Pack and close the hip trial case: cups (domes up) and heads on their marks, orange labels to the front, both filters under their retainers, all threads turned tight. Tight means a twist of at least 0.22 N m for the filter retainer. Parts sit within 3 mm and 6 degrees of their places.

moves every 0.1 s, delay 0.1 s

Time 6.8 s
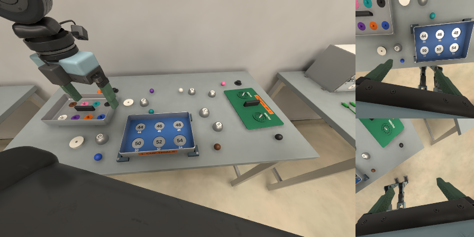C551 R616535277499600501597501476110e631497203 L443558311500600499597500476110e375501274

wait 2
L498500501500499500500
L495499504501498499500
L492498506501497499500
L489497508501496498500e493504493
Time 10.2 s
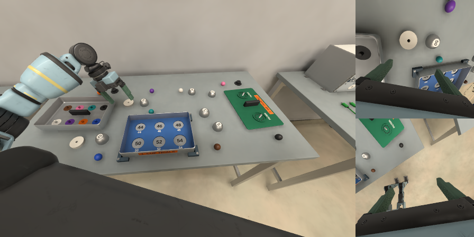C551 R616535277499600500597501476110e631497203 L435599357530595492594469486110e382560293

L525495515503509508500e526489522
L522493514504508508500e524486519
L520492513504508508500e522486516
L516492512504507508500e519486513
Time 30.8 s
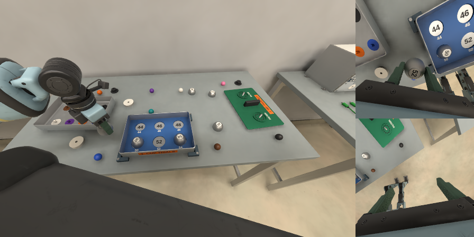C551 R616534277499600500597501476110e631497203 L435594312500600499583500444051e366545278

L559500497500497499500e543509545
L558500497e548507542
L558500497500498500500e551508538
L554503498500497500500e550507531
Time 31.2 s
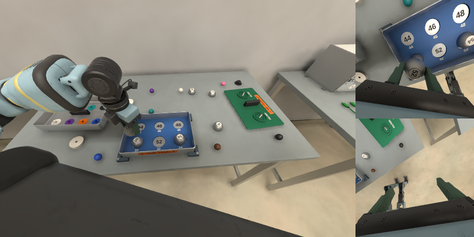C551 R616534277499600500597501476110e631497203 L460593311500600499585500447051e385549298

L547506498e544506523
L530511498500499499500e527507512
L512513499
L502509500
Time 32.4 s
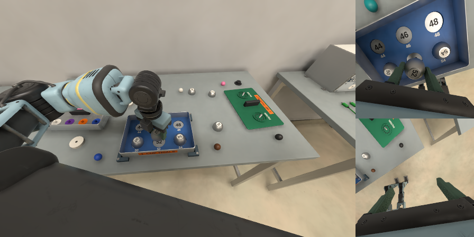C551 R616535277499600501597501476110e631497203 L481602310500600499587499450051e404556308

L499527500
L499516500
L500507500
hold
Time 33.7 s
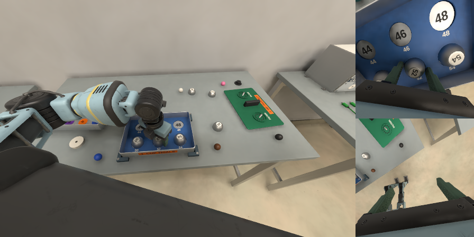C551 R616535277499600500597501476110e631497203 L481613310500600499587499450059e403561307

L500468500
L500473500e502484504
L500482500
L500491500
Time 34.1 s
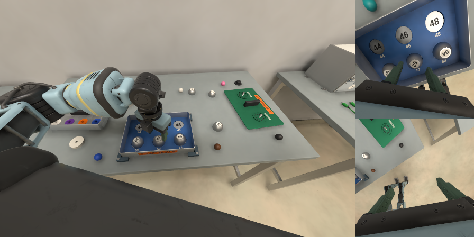C551 R616535277499600501597501476110e631497203 L481601310500600499587499450059e404556308

hold
hold
hold
B501498496
B503494486
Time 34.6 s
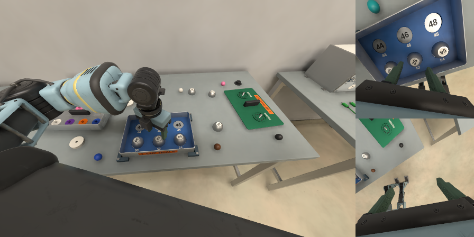C551 R616535277499600500597501476110e631497203 L481599310500600499587499450059e404554309

B506488470
B510481455
B512475444
B513471436
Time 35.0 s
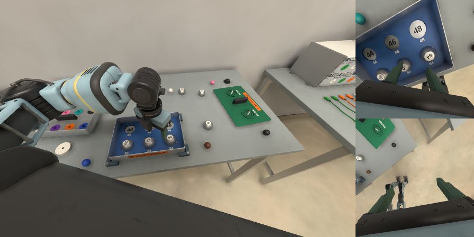C551 R616534277499600501597501476110e631497203 L481599310501600499587499450059e405554309

B514470431
B514470430
B513472434
B512475442
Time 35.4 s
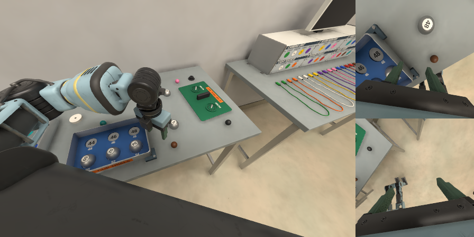C551 R616535277499600501597501476110e631497203 L481599310500600499587499450059e404554309

B510479452
B507485465
B504492481
hold
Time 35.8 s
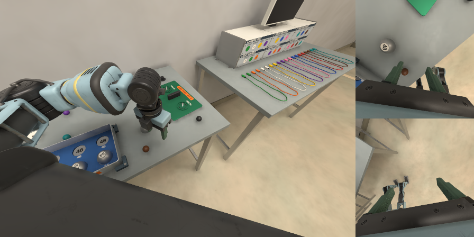C551 R616535277499600501597501476110e630497203 L480599310500600499587500450059e403554308

hold
hold
hold
hold
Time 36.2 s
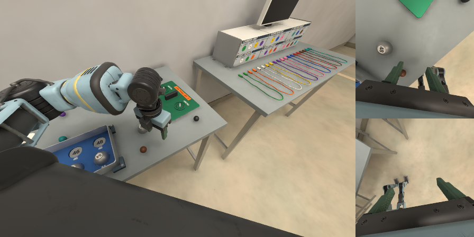C551 R616535277499600501597501476110e631497203 L481599310500600499587499450059e404554309

L496498506
L491497515500499500500
L483498529500497500500
L476499541500496500500
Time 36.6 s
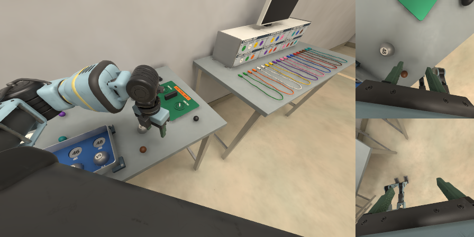C551 R616535277499600501597501476110e631497204 L479598313500600499587499451059e402554308

L471499549500495500500
L469500553500495500500
L468500553500495500500
L468499554501495500500
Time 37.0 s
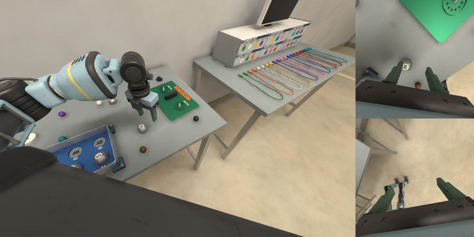C551 R616535277499600501597501476110e631497203 L467598333500600499590499457059e396552305

L469499554501496500500e500493501
L469500553500496500500e507493505
L469499554500495500500e512494507
L470500553501495501500e517494509
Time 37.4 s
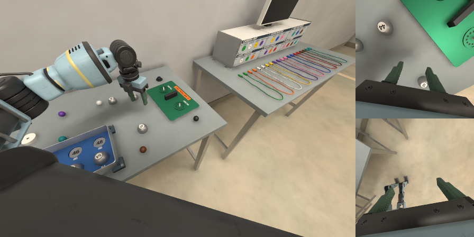C551 R616535277499600501597501476110e631497203 L453598357501600498593499463059e396550305

L472502550501495501500
L475504545501496500500
L484509529501498500500
L493514514
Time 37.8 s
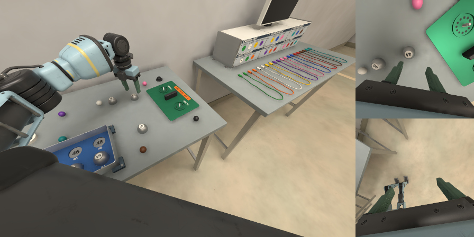C551 R616535277499600501597501476110e631497203 L440599378501600498595499470059e405548310

L499511504
hold
hold
hold
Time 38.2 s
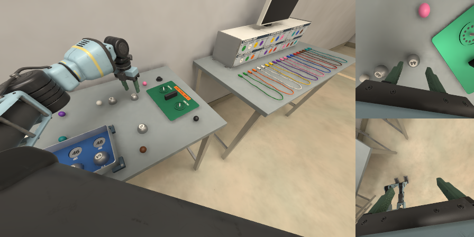C551 R616535277499600501597501476110e631497203 L438603382500600499595499470059e408549311

L499506500500500500497
L498513500
L498522500
L498527500
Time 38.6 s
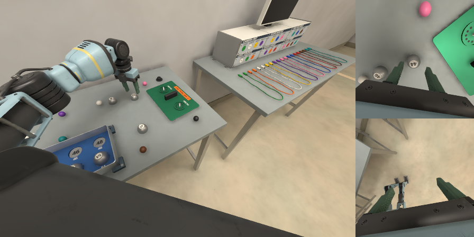C551 R616535277499600501597501476110e631497204 L438606382500600499595499470056e408551311

L499523500
L500514500
L500506500
hold
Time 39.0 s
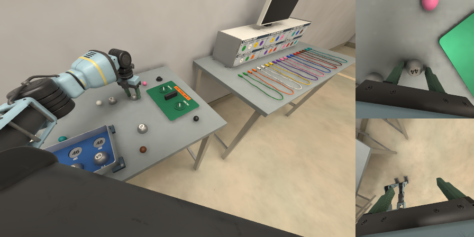C551 R616535277499600500597501476110e631497203 L437615382500600499595499470056e409555310

hold
L500500500500500500460
L500500500500499500460
L500500500500499500460
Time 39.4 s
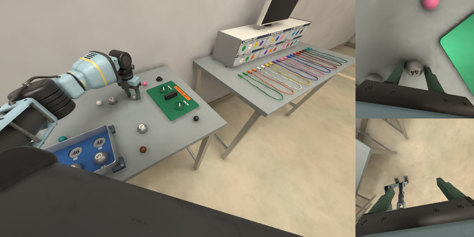C551 R616535277499600501597501476110e631497203 L437616382500600499595499470046e409555310

L500500500500500500490
L500500500500501500490
L500500500500500500490
hold
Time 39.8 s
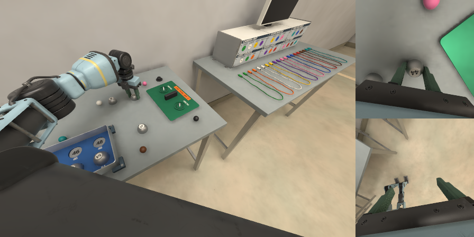C551 R616535277499600501597501476110e631497203 L437616382500600499596499470042e409555310

hold
hold
hold
L500491500
L500481499
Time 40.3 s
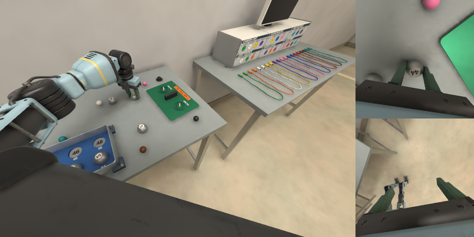C551 R616535277499600501597501476110e631497203 L437615381500600499596499471042e409555310

L497465495e488483498
L493454487e478479494
L483457473500499500500e462484485
L475471461500497500500e452492476
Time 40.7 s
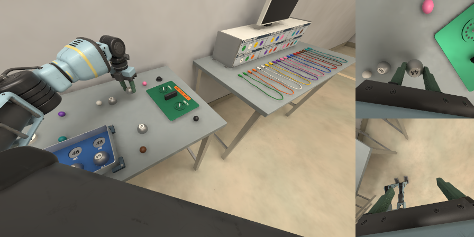C551 R616535277499600501597501476110e630497203 L435599378500600500596500471042e403549309

L469485452499496500500e447496467
L466495448499496500500e448498461
L466501446499496500500e452498458
L466501445499496500500
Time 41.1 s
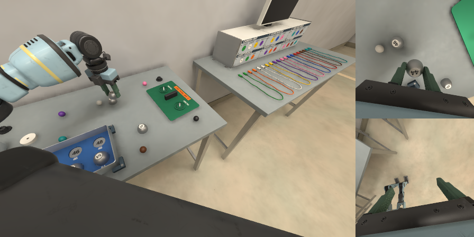C551 R616535277499600501597501476110e631497203 L422593357500600500597500476042e382547296

L466502445499497499500
L465501446499497499500
L465501446499496500500
L466501446499496500500
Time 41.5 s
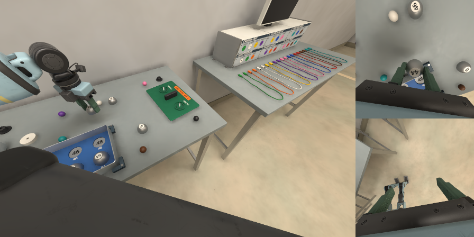C551 R616535277499600501597501476110e631497203 L407593333500600500598500481042e364544274

L466501447500496500500
L466500446500496500500e484482435
L466500446499497500500
L467501447499497500500
